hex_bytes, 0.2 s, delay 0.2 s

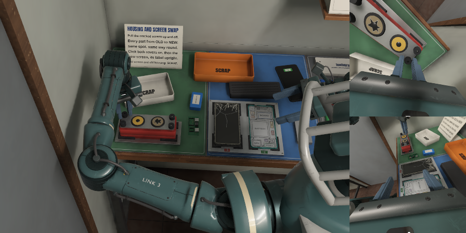R 290 863 734, -86 51 5, 6 0 100, 78. L -154 939 781, 0 100 1, -92 0 -39, 21. Base. Camera 1010, 0 77 63, 100 0 0

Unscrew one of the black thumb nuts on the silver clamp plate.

8008008008008008004988008018007F47F8355E5A800800800
